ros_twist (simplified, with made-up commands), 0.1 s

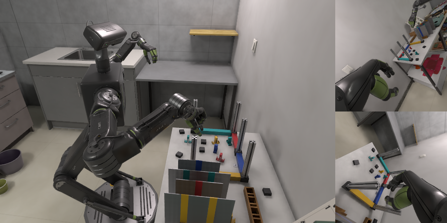R 417 -314 273, 47 -11 -88, 25 97 2, 20, tips 15 30 124, 23 64 126, 7 65 126, -10 40 66, -21 39 59. L 283 476 336, 22 -27 -94, -60 72 -35, 36, tips 15 -21 124, 24 -73 125, 6 -73 126, -10 -41 66, -22 -39 60. Base. Camera 182 -1022 793, 12 86 -50, 99 -14 0

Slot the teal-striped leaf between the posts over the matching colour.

right_twist: {linear: {x: -0.066, y: -0.221, z: -0.066}, angular: {x: 0.00, y: 0.00, z: 0.00}}
right_gripper: {position: 0.020}
right_thumb: {thumb_x: 0.000, thumb_y: 0.000, thumb_z: 0.000}
right_index: {index_x: 0.000, index_y: 0.000, index_z: 0.000}
right_middle: {middle_x: 0.000, middle_y: 0.000, middle_z: 0.000}
right_ring: {ring_x: 0.000, ring_y: 0.000, ring_z: 0.000}
right_little: {little_x: 0.000, little_y: 0.000, little_z: 0.000}
left_twist: {linear: {x: 0.000, y: 0.000, z: 0.000}, angular: {x: 0.00, y: 0.00, z: 0.00}}
left_gripper: {position: 0.036}
left_thumb: {thumb_x: 0.000, thumb_y: 0.000, thumb_z: 0.000}
left_index: {index_x: 0.000, index_y: 0.000, index_z: 0.000}
left_middle: {middle_x: 0.000, middle_y: 0.000, middle_z: 0.000}
left_ring: {ring_x: 0.000, ring_y: 0.000, ring_z: 0.000}
left_little: {little_x: 0.000, little_y: 0.000, little_z: 0.000}
cmd_vel: {linear: {x: 0.000, y: 0.000}, angular: {z: 0.00}}
